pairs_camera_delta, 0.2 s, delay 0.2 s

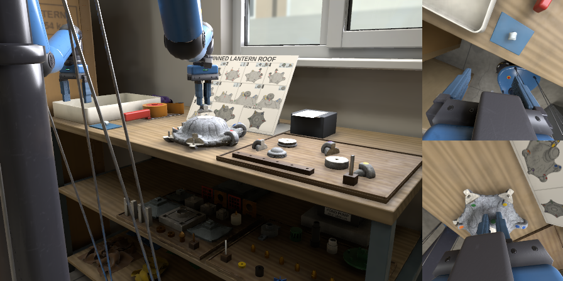R -27 -134 1211, 2 97 25, 91 -12 39, 17. L -489 -152 1289, 1 97 26, 90 10 -43, 94. Base. Camera 296, -1 -97 -25

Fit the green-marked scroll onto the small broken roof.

R: position x=-84 y=+8 z=+33 rotation rx=-0.1 ry=-16.5 rz=-3.9 grip=-10 | L: position x=+0 y=+0 z=+0 | base forward=+0 left=+0 turn_left=+0.0
